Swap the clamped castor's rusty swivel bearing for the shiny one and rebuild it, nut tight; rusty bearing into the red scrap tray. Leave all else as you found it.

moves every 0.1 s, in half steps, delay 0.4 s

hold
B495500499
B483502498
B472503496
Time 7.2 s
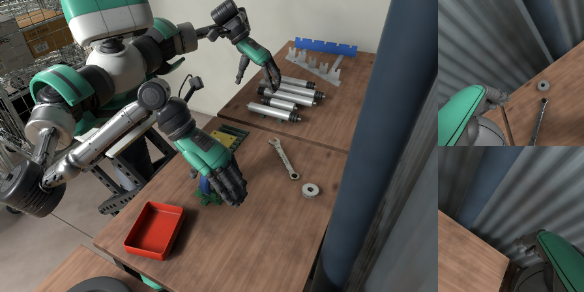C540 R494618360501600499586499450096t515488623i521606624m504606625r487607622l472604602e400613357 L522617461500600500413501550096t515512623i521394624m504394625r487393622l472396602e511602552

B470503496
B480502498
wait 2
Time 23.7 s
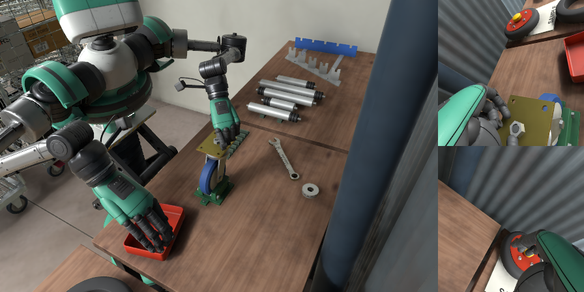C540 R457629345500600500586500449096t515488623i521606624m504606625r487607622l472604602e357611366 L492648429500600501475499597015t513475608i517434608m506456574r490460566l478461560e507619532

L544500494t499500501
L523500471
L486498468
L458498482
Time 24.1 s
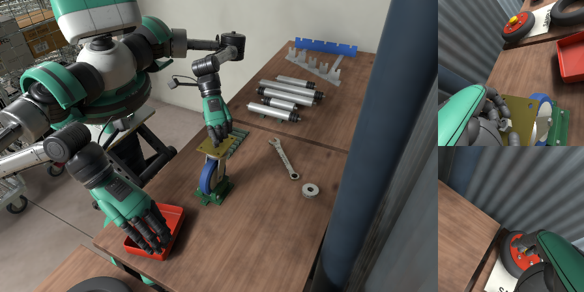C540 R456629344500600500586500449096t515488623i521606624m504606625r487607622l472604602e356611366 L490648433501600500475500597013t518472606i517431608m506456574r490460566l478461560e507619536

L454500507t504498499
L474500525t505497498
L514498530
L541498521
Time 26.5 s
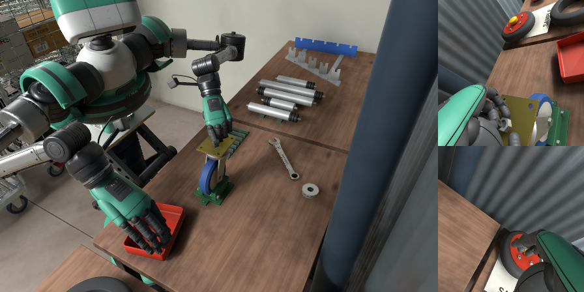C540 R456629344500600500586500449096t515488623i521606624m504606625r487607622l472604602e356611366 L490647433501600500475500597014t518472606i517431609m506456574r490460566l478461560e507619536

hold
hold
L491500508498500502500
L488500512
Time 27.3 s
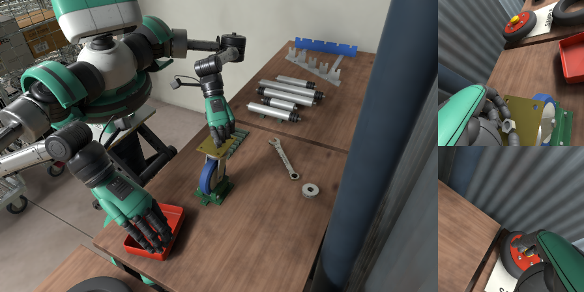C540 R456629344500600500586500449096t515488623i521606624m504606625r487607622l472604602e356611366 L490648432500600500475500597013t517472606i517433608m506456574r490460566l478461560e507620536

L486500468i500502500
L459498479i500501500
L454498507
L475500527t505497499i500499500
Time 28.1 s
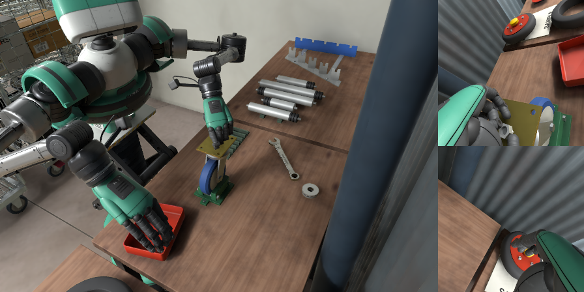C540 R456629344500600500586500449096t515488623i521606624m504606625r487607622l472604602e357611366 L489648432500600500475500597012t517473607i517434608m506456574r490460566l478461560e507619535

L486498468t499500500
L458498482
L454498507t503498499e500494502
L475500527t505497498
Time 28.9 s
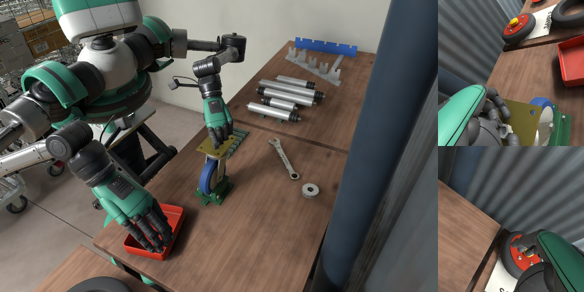C540 R456629344500600500586500449096t515488623i521606624m504606625r487607622l472604602e356610366 L488647431500600500475500597012t517472606i517434608m506456574r490460566l478461560e507619535

L484500468
L457498480
L456498506
L479498528t503497499
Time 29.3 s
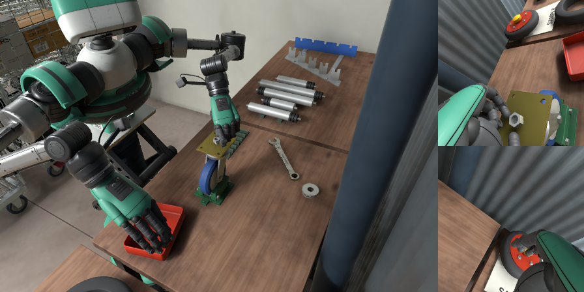C540 R457629344500600500586500449096t515488623i521606624m504606625r487607622l472604602e356611366 L495648431499600500475500597012t517472606i517434608m506456574r490460566l478461560e507619535

L517500533t501499500
L539500521
L527502501
L497500484
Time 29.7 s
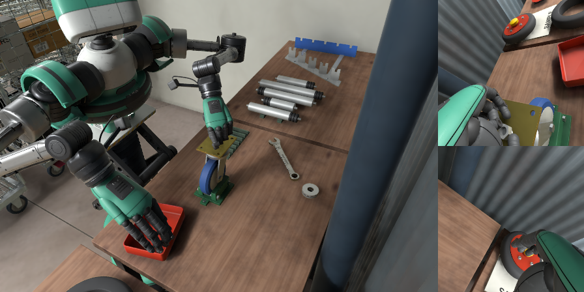C540 R456629344500600500586500449096t515488623i521606624m504606625r487607622l472604602e356611366 L489648430500600500475500597013t517473606i517434608m506456574r490460566l478461560e507619533

L487498484
hold
hold
hold
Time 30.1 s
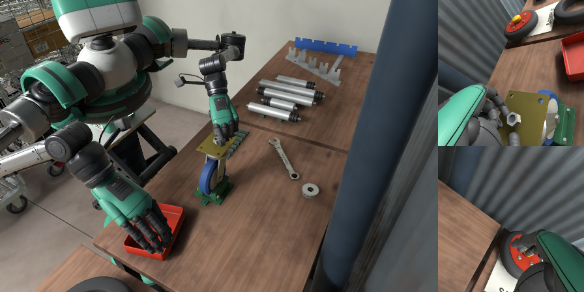C540 R457629344500600500586500449096t515488623i521606624m504606625r487607622l472604602e356611366 L493648433499600500475500597013t518472606i517433608m506456574r490460566l478461560e507620538

hold
L500500500
L498500498500516500500t500502500i500498500
L498500498500542500500e501498504
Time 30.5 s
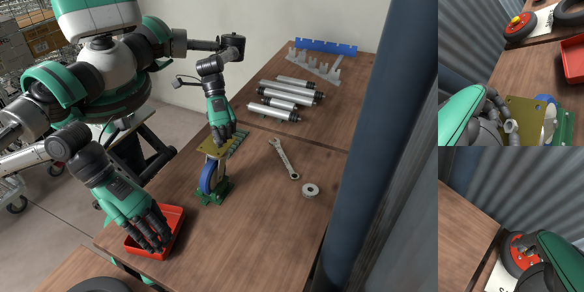C540 R456629344500600500586500449096t515488623i521606624m504606625r487607622l472604602e356611366 L492647431500600500475500597012t518472606i517434608m506456574r490460566l478461560e507620535

L500500498500558500500
L500500498500564500500
L500498498500552500500
L500498500498526500500
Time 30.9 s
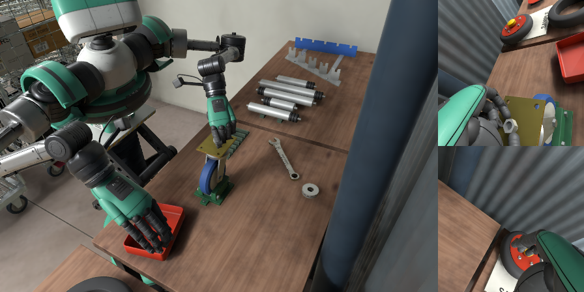C540 R456629344500600500586500449096t515488623i521606624m504606625r487607622l472604602e356611366 L491648431500600500489500599014t518474606i517433608m506456574r490460566l478461560e507620536

hold
hold
Lt500495500i501505500
hold
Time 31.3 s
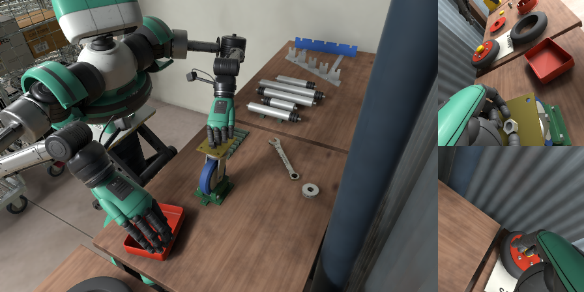C540 R456629344500600500586500449096t515488623i521606624m504606625r487607622l472604602e356611366 L492647431500600500523500597015t518474606i517432608m506456574r490460566l478461560e507621534

Li500505500
Lt500498500i500505500
Lt499502500i500505500
Lt500502499i500502499
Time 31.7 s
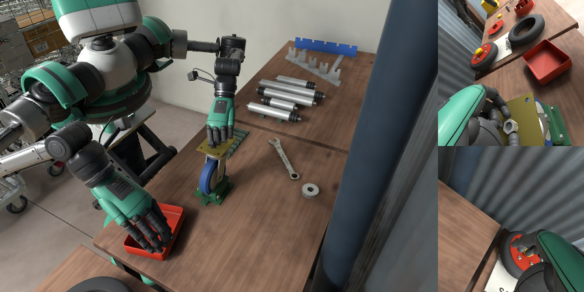C540 R456629344500600500586500449096t515488623i521606624m504606625r487607622l472604602e356611366 L492647431500600500524500597011t518472607i518435608m506456574r490460566l478461560e507621535

Lt501497498i501503497m500500498r500500498l500499498
L500500500t501494497i501506496m500500497r500500497l501500497
L500498500t500494498m500500497r500500497l501499497
L500496500t500493498i502508497m500500497r500500497l501499497
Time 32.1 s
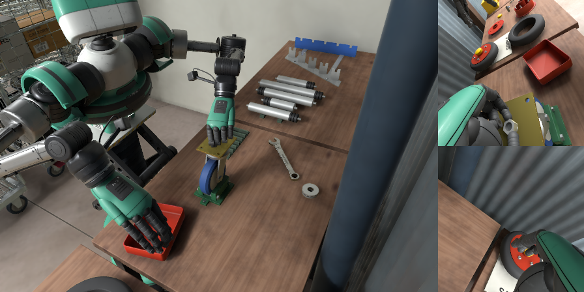C540 R456629344500600500586500449096t515488623i521606624m504606625r487607622l472604602e356611366 L491647431500600500524501597008t517471607i518439609m506456574r490460566l478461560e507621535

L500492500m500500497r500500497
L500492500i501509496m500500497r500500497l500500498
L500490500t500494497m500500497r500500497l500500498
L500488500
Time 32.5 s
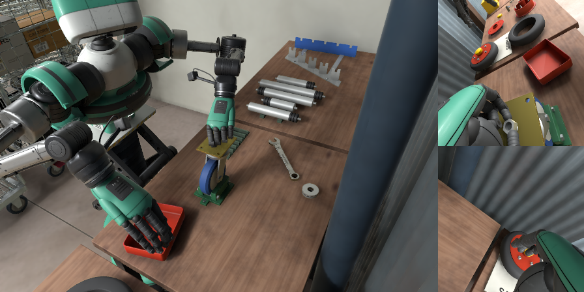C540 R456629344500600500586500449096t515488623i521606624m504606625r487607622l472604602e357611366 L492647431500600500524500597006t518469606i518439608m506456570r490460563l479460556e507621534

L498490500m500500497r500499497l500499498
hold
hold
Lm500499498r500499499l500499498
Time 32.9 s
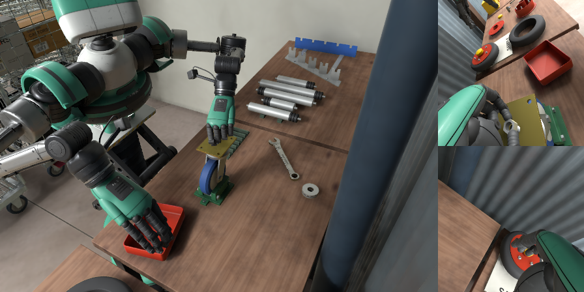C540 R456629344500600500586500449096t515488623i521606624m504606625r487607622l472604602e356611366 L492645430500600500524500597006t518469607i518439608m506456567r490460559l479460554e507620534

hold
R501500506 L500494502
R505500513 L500486502r499498499
R510502531 L502478502
R518502552 L505474503502498500500
R526504570 L515478513502494500500
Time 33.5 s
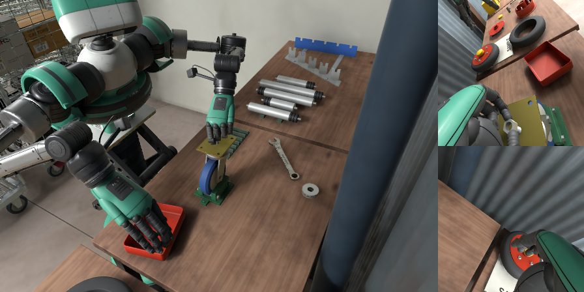C540 R456629344500600500586500449096t515488623i521606624m504606625r487607622l472604602e357611366 L491645431500600500524500597006t518469607i518439608m506455563r490459556l478458551e507620534

R531506586 L532488527500488500500
R533506596 L551496541500480500500
R533506598 L565500555500472500500e493492560
R535508597 L573506563500470500500e489492569
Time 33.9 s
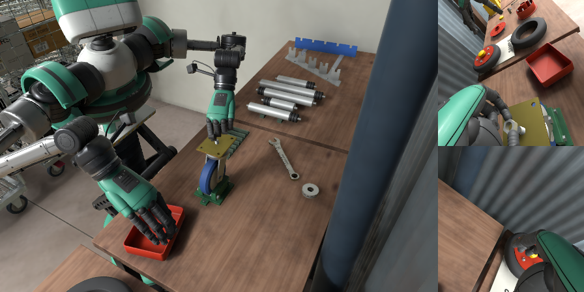C540 R459630352500600500586500449096t515488623i521606624m504606625r487607622l472604602e360612365 L492640431500600500523500597006t518469607i518439608m506455563r490457556l478458550e507618534

R535508597 L576516565500468500500e485498568
R535506597500498500500 L565538555502470500500e483506560
R535506597 L548566540502476500500
R535506595 L530588527502484500500
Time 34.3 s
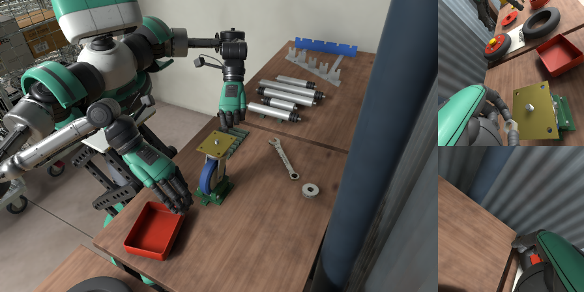C540 R466631370500600500586500449096t515488623i521606624m504606625r487607622l472604602e367615364 L502639439500600500509500600006t518469607i518439608m506455563r490457556l478458550e506617543

R535506595 L518596519500488498500
R534508593 L513600514500488498500
R534510591e584490525 L512600512500488500500
R534512581e572478525 L510596510500492500500
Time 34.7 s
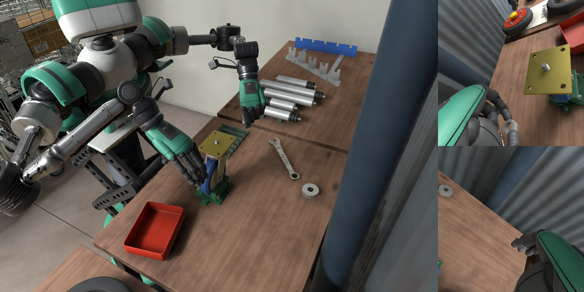C540 R474633394500600500586500450096t515488623i521606624m504606625r487607622l472604602e389619364 L516650451499600501486499599006t518469607i518439608m506455563r490457556l478458550e502620557

R532512571e562470525 L508584509500494498500
R530514563500500500500e555474524 L503574506500496498500
R531516557e552482527 L500566502
R527514548e541482523 L500554500500498500500
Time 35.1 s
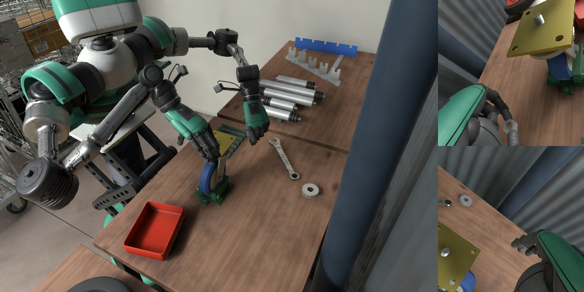C540 R481635411500600500586500450096t515488623i521606624m504606625r487607622l472604602e403619368 L519669454500600501479499598006t518469607i518439608m506455563r490457556l478458550e500625560

R519508533e525480516 L500536500
R509504517e514488510 L498522500
R503500506
hold
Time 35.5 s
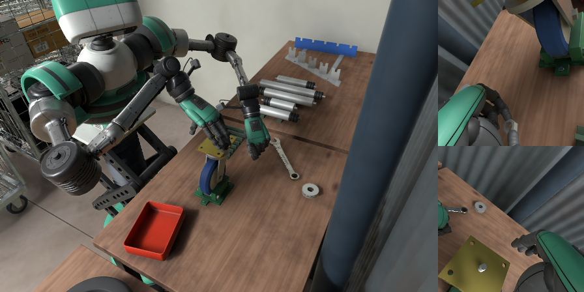C540 R488638426500600500586500450096t515488623i521606624m504606625r487607622l472604602e416614373 L521686455500600501476499597006t518469607i518439608m506455563r490457556l478458550e498630561

R498500500
hold
hold
hold
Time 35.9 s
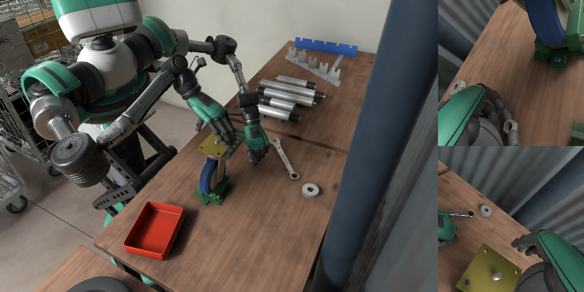C540 R491639430500600500586500450096t515488623i521606624m504606625r487607622l472604602e420611376 L520691455500600501475499597006t518469607i518439608m506455563r490457556l478458550e498632560

L500502500
L500504500
L500506500
L500506500
L500506500
L500500500
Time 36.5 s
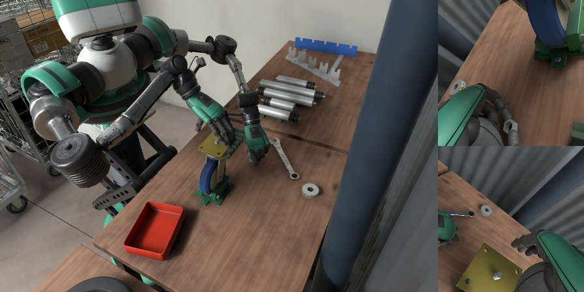C540 R490639430500600500586500450096t515488623i521606624m504606625r487607622l472604602e420611376 L521692455500600501475499597006t518469607i518439608m506455563r490457556l478458550e498632560

Lt499494497
hold
hold
hold
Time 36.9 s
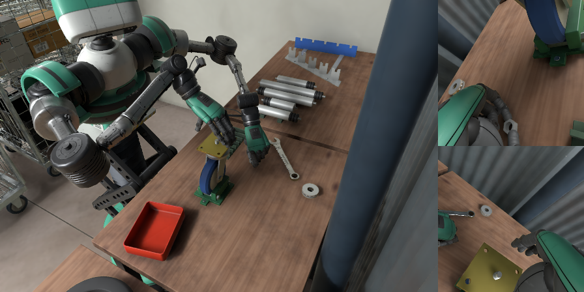C540 R490639430500600500586500450096t515488623i521606624m504606625r487607622l472604602e419611376 L521692455500600501475499597006t518469607i518439608m506455563r490457556l478458550e498632560

hold
R500506500 Lt499495497i501507496
R502514500t500502501i500498501m500497500r500497500l500498501 L500498500t500498499i501503499
R504524499t500504501m500499500 Lt500501500i500499500
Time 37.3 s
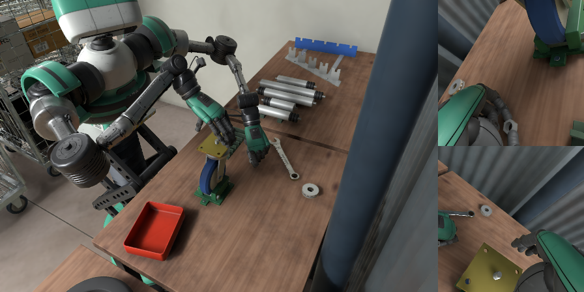C540 R490639430500600500586500450096t515488623i521606624m504606625r487607622l472604602e419611376 L521692455500600501475499597006t518469607i518439608m506455563r490457556l478458550e498632560

R504530499t500512503i500494502m500497501 L500498500t500502500i500499500
R500532500500502500500t500502501i500498501m500499500 L500490500t500503500i499498499
R500528500t500497499i500501500 L498482500t500503500i499498499
R500522500 L498472500t500504500i500496500
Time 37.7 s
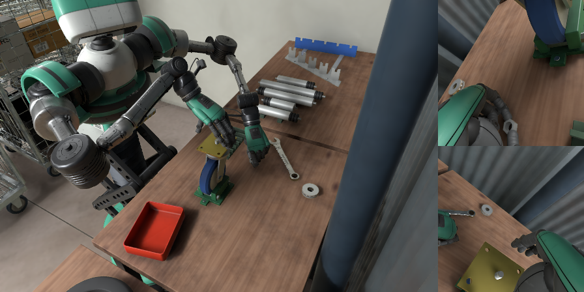C540 R491642430500600500586500450096t515490624i521604625m504605625r488604622l472602603e419613375 L521692455500600501475499597007t517469607i518439609m506455563r490457556l478458550e498632560

R500516500t500502500i500500499m500498500r500497500 L500464502t500501500m500501505r500501502l500501501
R498508500t500507500i500495500m500495500r500495500l500499501 L502454500m500502507r500502506l501502505
R498504500i500494500r500495500 L500444500i500499500m500502507r500501504l500502504
Rt500505500i500494500m500495500r500495500 L500428500m500500506r501503504l501501505
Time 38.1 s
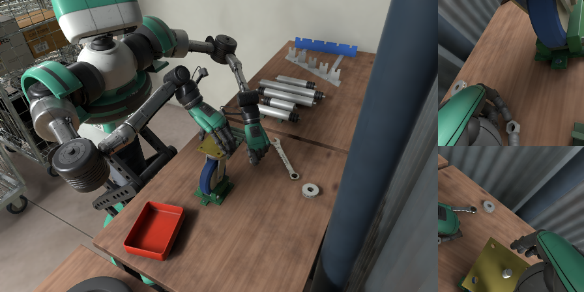C540 R491648430500600500586500449096t515492624i521602625m504603625r488604622l472602603e419615375 L520690455500600501475499597012t517472607i518436608m506455563r490457556l478458550e498631560

Rt500506500i500494500m500495500r500495500l500497502 L500414500r501502504l501501504
Rt500506500i500494500m500495500r500495500l500496502 L500404500m500499503l501500504
Rt500501500i500499500m500495500r500495500 L500402500r500500502l500500502
Rm500495500r500499500l500498501 L500402500r499499501l500500501e509466496
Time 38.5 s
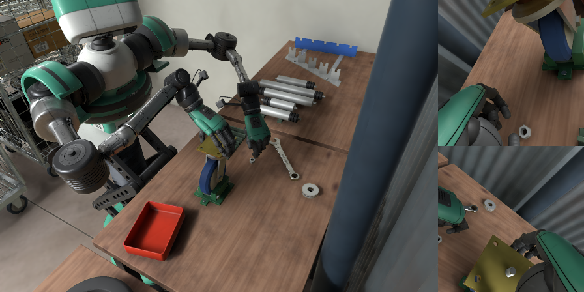C540 R491650430500600500586500449084t515498624i521597625m504599625r488598622l472602604e419616375 L521679455500600501475499597013t517473607i518434608m506457570r490459561l478460555e498629561

R500498500m500495500r500501500l501498501 L500406500r499499501
Rm500495500l501498501 L500416500r500499501
Rt500508501i500496501m500499500r500499500l500494502 L500432500r500500501
Rt500519501i500491501m500497500r500498500l500492503 L500452500r500500501
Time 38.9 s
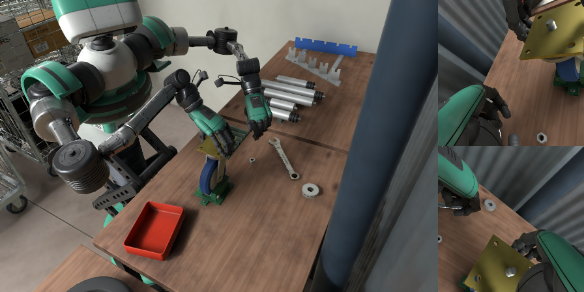C540 R491650430500600500586500449078t515500624i521593625m504592625r488593622l472597606e418616375 L521656455500600501475500597013t517473607i518433608m506456574r490461565l479461559e500621561

Rt501529499i500486500m500494499r500497500 L500470500
Rt501529498i500485500m500492499r500496500 L500486500
Rr500495500 L500496500
hold
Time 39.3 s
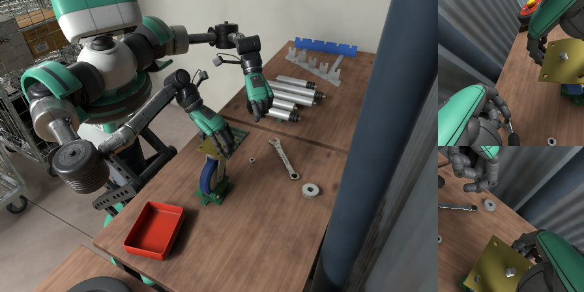C540 R491650430500600500586500449075t515501624i521592626m504591626r488594621l472591608e419616375 L521641455500600501475499597013t517473607i518433608m506456574r490460566l479461559e502617559

Rt500527498
hold
hold
R500496500
hold
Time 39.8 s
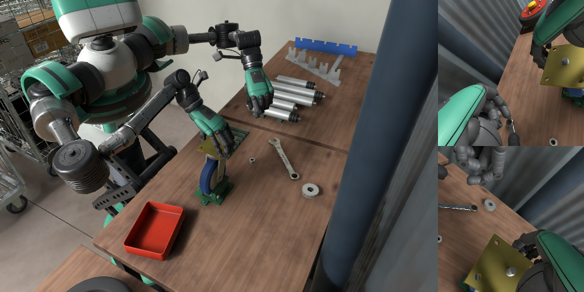C540 R491650430500600500586500449073t516503624i521592625m504590625r487593621l472589609e419616375 L521640455500600501475499597013t517473607i518433608m506456574r490460566l479461559e502616558

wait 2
Lt500501501i499499502m500500501
Lt501506508i499491510m499499511
Lt501520517i501477517m498486535
Lt501529516i503468513m499463546
Lt498530507i506474504m501443535
Lt497518499i506488498m502455514
Lt497509498i504496499m501474501
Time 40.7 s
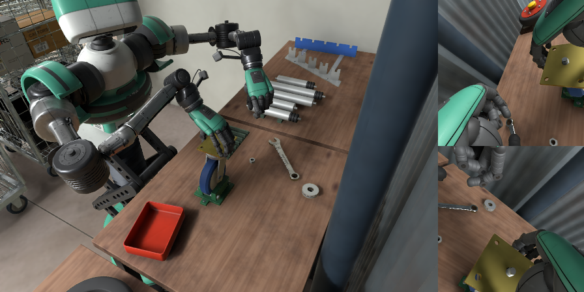C540 R491649430500600500586500449073t516503624i521592625m504590625r487593621l472589609e419616375 L521640455500600501475499597017t518475609i517430613m506457578r490460566l479461559e502616558

hold
Rt499527498
hold
Lt500499500i500502500m500502500
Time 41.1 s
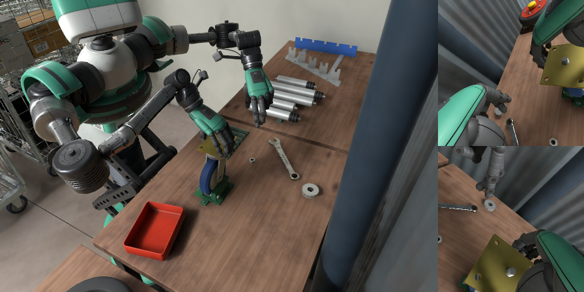C540 R491649430500600500586500449073t516503624i521592625m504590625r487593621l472589609e419616375 L521640455500600501475499597096t516509624i523398625m506400626r490460566l479461559e502616558

R500490500 Lt500493501i500508501m500508500
R500480500 Lt500488501i500512501m500512500
R500470500 Lt500485501i500513500m500512500
R500464498 Lt500496501i500501500m500501500
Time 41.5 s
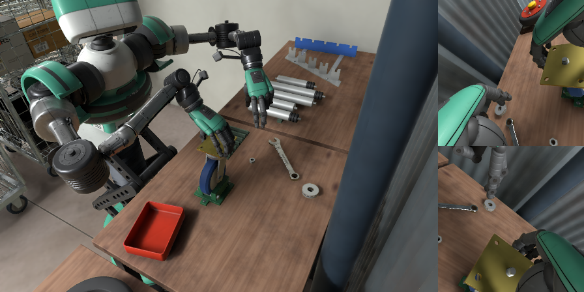C540 R491649430500600500586500449073t516503624i521592625m504590625r487593621l472589609e419616375 L521640455500600501475499597096t515512623i524395624m506394625r490460566l479461559e502616558

R496456491 Lt500489500i500504500m500505500r500500498l500500499
R490454481t499526498m500496500r501495501 Lt500497500r500499500l500500501
R482462457 L493498493t500495500i500503500m500504500l501500500
R470476428 L481494487t500502500r500500501l500500501
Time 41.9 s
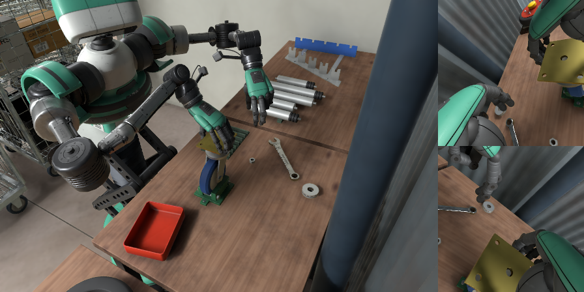C540 R491645430500600500586500449071t515503624i521591625m504588625r487593621l472589609e419614375 L521640455500600501475499597075t515498625i524409625m506407625r490460566l479461559e502616558

R462486409 L464492472t500496500i500502500m500503500l500500499
R459488402 L447492457498500500500t500488499i500507500m500507499r500500497l500500498
R460488400t502526498m500499500r500496500 L431496446t501481498i499510500m500509499l501500497e514496457
R461486402 L421498438t500506500i500498500m500498501r500500501l500500501
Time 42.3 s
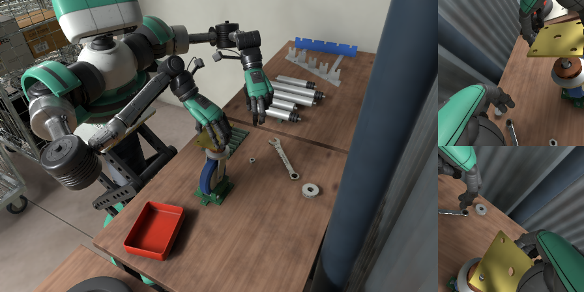C540 R488637421500600500586500449069t514504624i521590625m504586625r488593622l472589609e411610371 L519639454500600501475499597067t515493625i524411626m506410625r490459566l479461560e503616557

R461486404 L419500436r500500502l500500502
R459486404 L421502438r500500502
R461486402 L435510449m500498500
R461486402 L452520464
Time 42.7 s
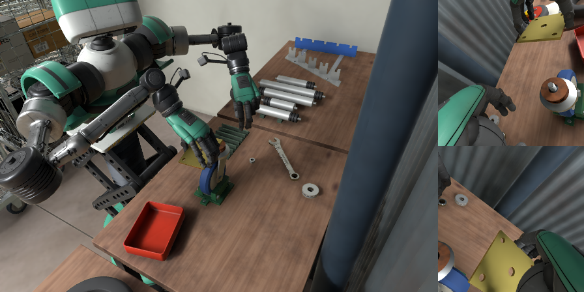C540 R479634400500600500586500449069t514504624i521590625m504586625r488593622l472589609e391610364 L506638443500600500475500597049t516481624i523418626m506417625r490460564l479461558e505616548

R461486404 L474530483
R461486404t503525499i499486501r499496500 L491538496
R461486404 L500536502
R461488404 L500526502i500501500m500502500e500506508
